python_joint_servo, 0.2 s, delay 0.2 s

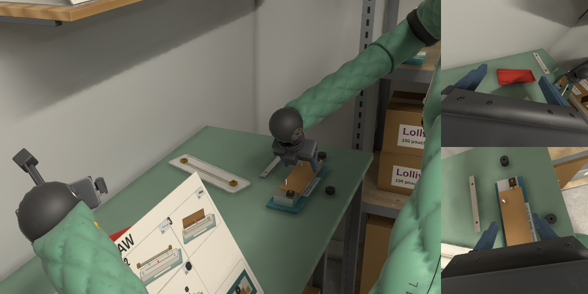R joints 36 61 -77 115 33 -102 -29, 524 -441 895, -2 -59 -81, -100 2 0, 73. L joints 6 46 -13 116 -100 43 -20, 719 270 1129, 58 -72 -38, -70 -68 22, 110. Torso joints 940. Base. Camera 116 865 1584, 41 -81 -42, -90 -44 -3
right.servo_j([0.633, 1.059, -1.346, 2.006, 0.580, -1.776, -0.506])
right.gripper.move(0.073)
left.servo_j([0.102, 0.798, -0.226, 2.022, -1.745, 0.755, -0.357])
left.gripper.move(0.110)
torso.move(0.940)
base.move(0.000, 0.000, 0.000)

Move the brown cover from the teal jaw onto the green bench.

right.servo_j([0.614, 1.038, -1.356, 1.967, 0.557, -1.748, -0.503])
